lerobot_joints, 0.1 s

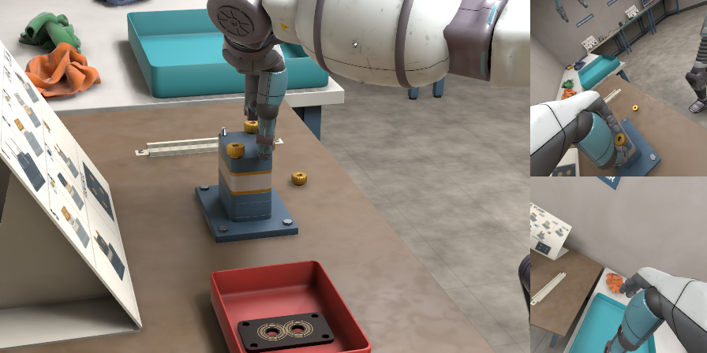R joints 29 106 -4 127 85 -58 42, 545 -429 445, 0 0 -100, 100 0 0, 119, tips 21 -14 152, 30 130 154, 6 130 155. L joints 73 47 -62 89 100 -75 -63, 682 197 134, -1 2 -100, 10 100 2, 16, tips 21 -32 153, 23 -83 155, 9 -54 90. Torso joints 524. Camera 837 1342 585, -12 -91 -40, -99 13 1
{"right_j1.pos": 29.3, "right_j2.pos": 105.9, "right_j3.pos": -3.8, "right_j4.pos": 127.0, "right_j5.pos": 84.5, "right_j6.pos": -58.3, "right_j7.pos": 41.6, "right_grip.pos": 100, "right_thumb_x.pos": 21.3, "right_thumb_y.pos": -13.5, "right_thumb_z.pos": 151.9, "right_index_x.pos": 30.0, "right_index_y.pos": 129.6, "right_index_z.pos": 153.6, "right_middle_x.pos": 5.7, "right_middle_y.pos": 130.3, "right_middle_z.pos": 154.5, "left_j1.pos": 72.8, "left_j2.pos": 47.0, "left_j3.pos": -61.6, "left_j4.pos": 89.1, "left_j5.pos": 99.8, "left_j6.pos": -74.5, "left_j7.pos": -63.2, "left_grip.pos": 13, "left_thumb_x.pos": 21.0, "left_thumb_y.pos": -32.4, "left_thumb_z.pos": 153.3, "left_index_x.pos": 22.9, "left_index_y.pos": -83.3, "left_index_z.pos": 154.7, "left_middle_x.pos": 9.0, "left_middle_y.pos": -53.7, "left_middle_z.pos": 90.2, "t1.pos": 524.0}

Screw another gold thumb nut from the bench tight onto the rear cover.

{"right_j1.pos": 29.2, "right_j2.pos": 106.0, "right_j3.pos": -3.7, "right_j4.pos": 127.1, "right_j5.pos": 84.5, "right_j6.pos": -58.3, "right_j7.pos": 41.7, "right_grip.pos": 100, "right_thumb_x.pos": 21.2, "right_thumb_y.pos": -13.5, "right_thumb_z.pos": 151.9, "right_index_x.pos": 30.0, "right_index_y.pos": 129.5, "right_index_z.pos": 153.6, "right_middle_x.pos": 5.7, "right_middle_y.pos": 130.2, "right_middle_z.pos": 154.5, "left_j1.pos": 70.2, "left_j2.pos": 51.2, "left_j3.pos": -60.9, "left_j4.pos": 95.9, "left_j5.pos": 92.7, "left_j6.pos": -63.3, "left_j7.pos": -43.9, "left_grip.pos": 13, "left_thumb_x.pos": 21.2, "left_thumb_y.pos": -32.3, "left_thumb_z.pos": 153.4, "left_index_x.pos": 22.8, "left_index_y.pos": -83.2, "left_index_z.pos": 154.7, "left_middle_x.pos": 8.4, "left_middle_y.pos": -53.7, "left_middle_z.pos": 92.5, "t1.pos": 524.2}
